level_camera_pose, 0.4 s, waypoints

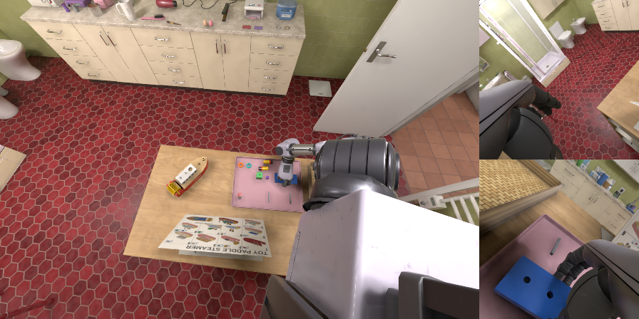R 264 952 316, 1 100 0, -9 0 -100, 52, tips 14 12 124, 23 79 125, 5 79 125, -11 40 61, -27 38 55. L -181 282 -306, 0 100 0, 94 0 -35, 96, tips 15 12 123, 26 -105 124, 5 -106 125, -16 -106 122, -40 -102 103. Base. Head -69 65. Camera 980, 0 91 42, 100 0 0
R566738329501600500491500400052t500500500i500500500m500500500r500500500l500500500 L455570173500600500594500465096t500500500i500500500m500500500r500500500l500500500 B500500500 E500500

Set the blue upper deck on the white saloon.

R550728330500600500466500406037t505542489i498479496m500480494r500501497l500500498 L455570174
